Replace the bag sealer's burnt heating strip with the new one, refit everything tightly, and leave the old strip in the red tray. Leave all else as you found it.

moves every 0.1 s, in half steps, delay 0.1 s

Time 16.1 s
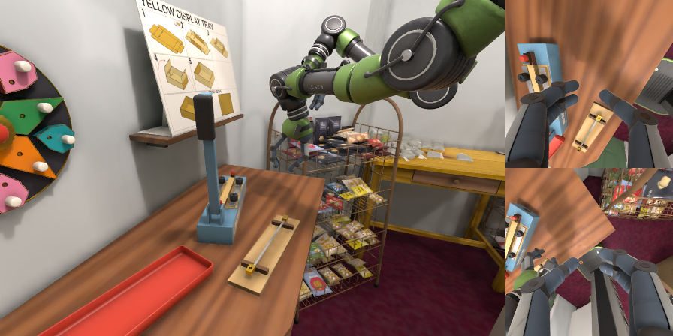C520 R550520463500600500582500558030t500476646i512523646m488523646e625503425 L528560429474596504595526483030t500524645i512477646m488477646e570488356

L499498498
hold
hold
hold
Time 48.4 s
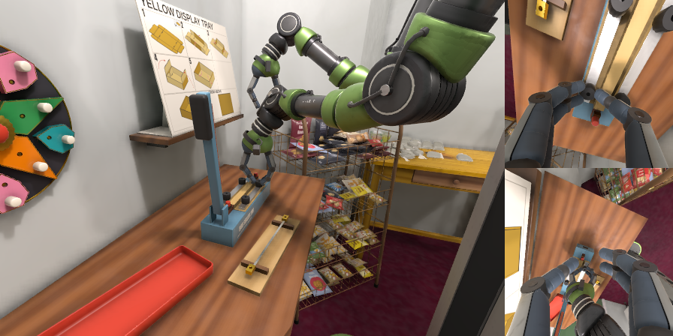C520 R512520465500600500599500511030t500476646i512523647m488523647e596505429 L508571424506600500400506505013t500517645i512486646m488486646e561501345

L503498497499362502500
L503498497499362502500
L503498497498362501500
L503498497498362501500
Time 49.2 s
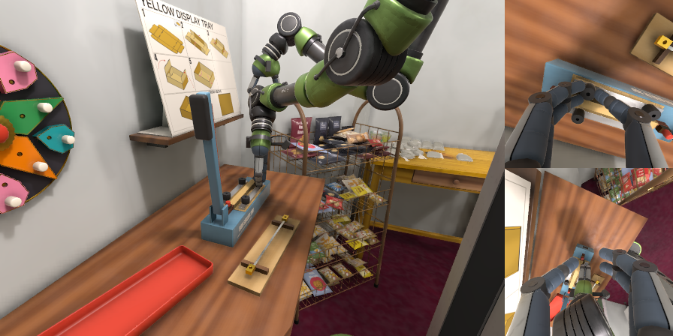C520 R512520465500600500599500511030t500476646i512523647m488523647e596505429 L508571423499600505500505400013t500517645i512486646m488486646e549488365

L502498499499362498500
L502498499499362498500
L502498499501362498500
L502498499502362499500
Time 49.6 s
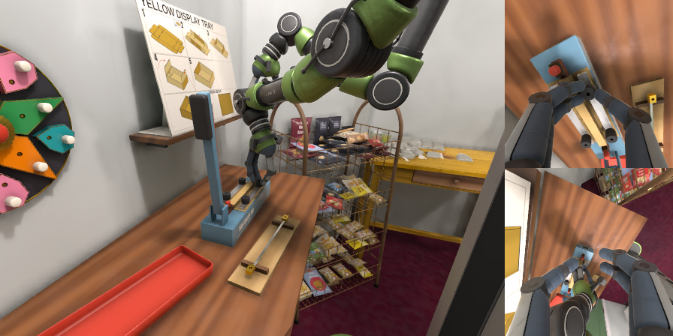C520 R512520465500600500599500511030t500476646i512523647m488523647e596505429 L509571424495600503572506431013t500517645i512486646m488486646e543485367

L502498499502362499500
L500498500502362499500
L499498498502362499500
L499498498502362499500
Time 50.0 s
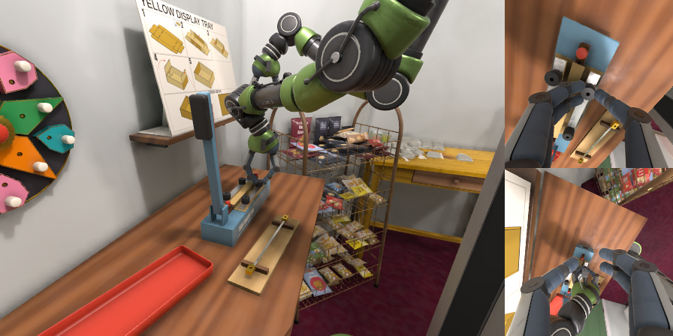C520 R512520465500600500599500511030t500476646i512523647m488523647e596505429 L509571424494600499600506504013t500516645i512486646m488485646e544490358

L499498498502362499500
L499498498502362499500
L499498498502362499500
L499496496502362501500
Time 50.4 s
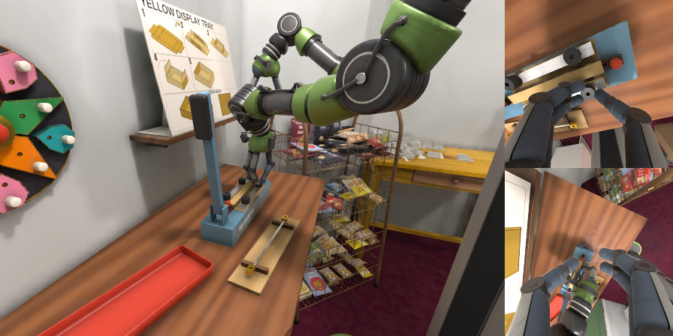C520 R512520465500600500599500511030t500476646i512523647m488523647e596505429 L508571424496600494566507575013t500516645i512486646m488485646e550497348

L499496496502364501500
L501494496503366503500
L501494498503384503500
L501494498505424503500
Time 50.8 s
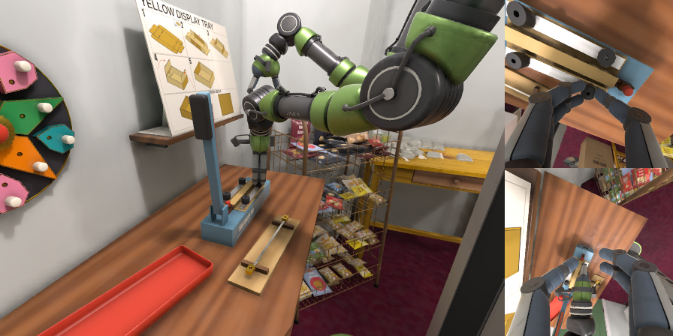C520 R512520465500600500599500511030t500476646i512523647m488523647e596505429 L508571424501600493493507600013t500517645i512486646m488486646e558502341

hold
L501494498502488501500
hold
hold
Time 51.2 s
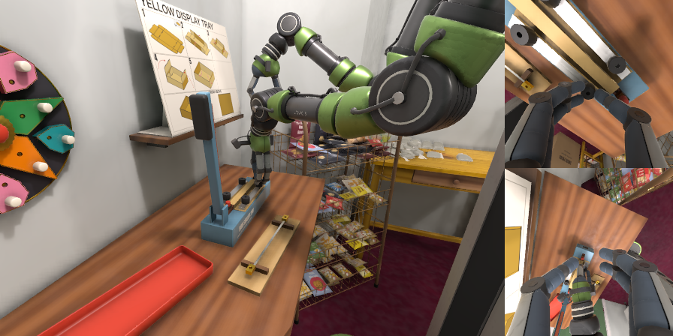C520 R512520465500600500599500511030t500476646i512523647m488523647e596505429 L508571424502600495470505595013t500517645i512486646m488486646e560503338

L501498498
hold
hold
hold
L501498498
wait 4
L501498498
hold
hold
hold
L501496498500508500500t500493497i500504498m500504499
L503494497500520500500t500498500i500501500m500501500
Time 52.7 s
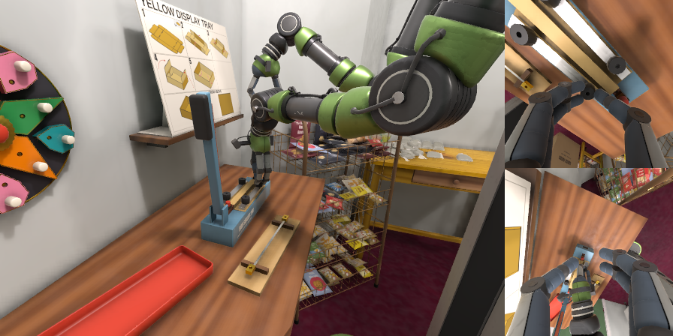C520 R512520465500600500599500511030t500476646i512523647m488523647e596505429 L508571424501600495470505595013t500516645i512486646m488485646e560503339

L503494497500550500500t500501500i500499500m500499500
L503496497500578500500t500502500i500498500m500498500
L503498497500604500500t500503500i500496500m500496500
L504498499500620500500t500503500i500495500m500495500
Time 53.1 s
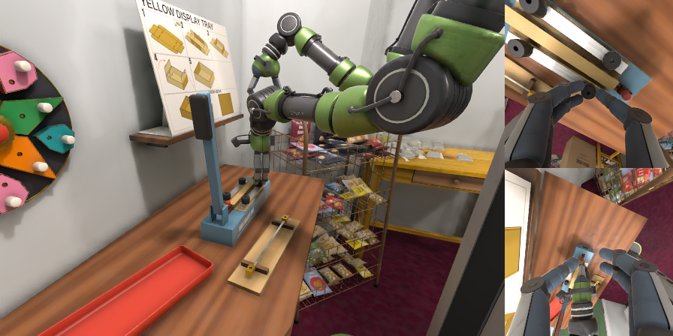C520 R512520465500600500599500511030t500476646i512523647m488523647e596505429 L508571424500600494493506600017t500519646i512485647m488484646e559502339

L504498499500628500500t500503499m500497500
L502498499499632498500i500498500
L502498499501632498500i500498500m500499500
L502498499501632498500
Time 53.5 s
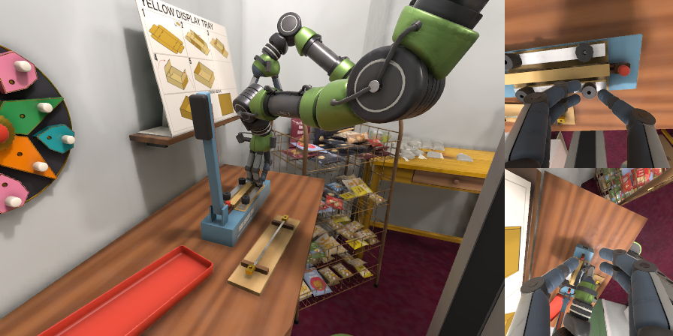C520 R512520465500600500599500511030t500476646i512523647m488523647e596505429 L508571424496600495561507579024t500522645i512480647m488481646e553499345

L503498497499632498500m500499500
L503498497499632498500m500499500
L503498497499632498500
L503498495499632498500
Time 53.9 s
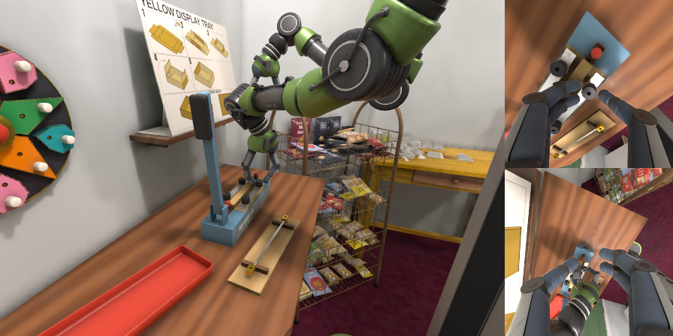C520 R512520465500600500599500511030t500476646i512523647m488523647e596505429 L508571424494600499599506513026t500523645i512479647m488480646e545492355

L503496495499632498500
L503496495498632499500
L501498496498630501500
L503498497500630500500
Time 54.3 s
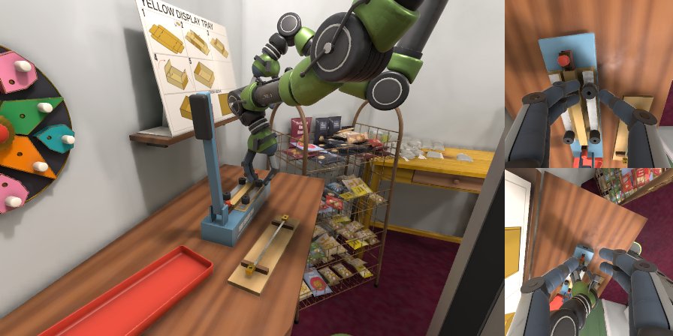C520 R512520465500600500599500511030t500476646i512523647m488523647e596505429 L508571423495600503579506439026t500523645i512479647m488479646e543486364

L503498495500632500500
L501498496498632501500
L501500496498632501500
L499498496498632501500
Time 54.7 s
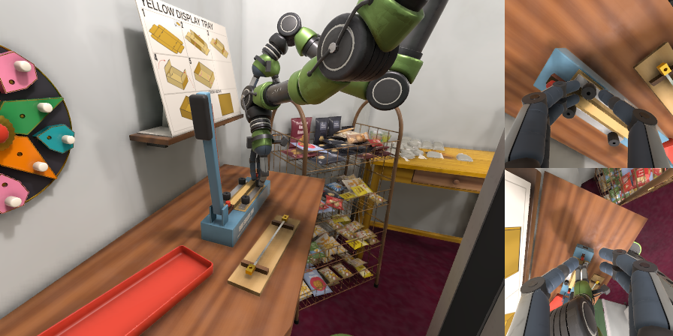C520 R512520465500600500599500511030t500476646i512523647m488523647e596505429 L508571423499600506514506401026t500523645i512479647m488479646e547486366

L501498496498632501500
L499498496498632501500
L501498498498632501500
L499500498500632500500
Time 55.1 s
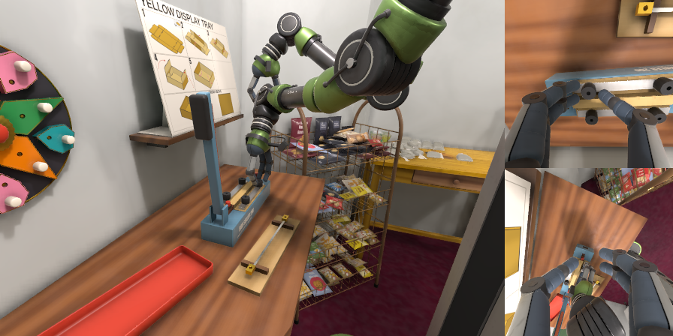C520 R512520465500600500599500511030t500476646i512523647m488523647e596505429 L508571424504600504441506420026t500523645i512479647m488479646e554493360

L501500498501632502500
L501500498501632502500
L501498498501632502500
L499498498501632502500
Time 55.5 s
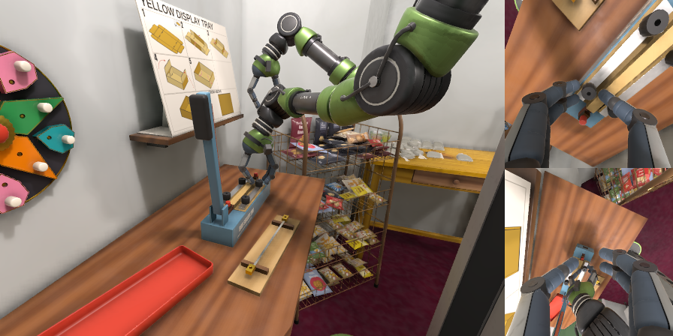C520 R512520465500600500599500511030t500476646i512523647m488523647e596505429 L508571424506600500401506485026t500523645i512479647m488479646e559499349

L499498498502630499500
L500498500502624501500
L498498501502588501500
hold
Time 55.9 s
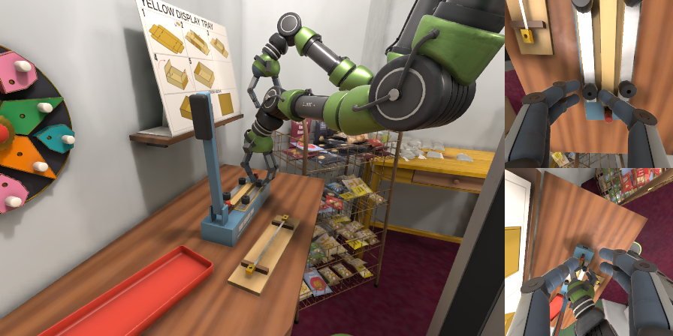C520 R512520465500600500599500511030t500476646i512523647m488523647e596505429 L508571424505600496419507558026t500523645i512479647m488479646e562502341

hold
hold
hold
hold
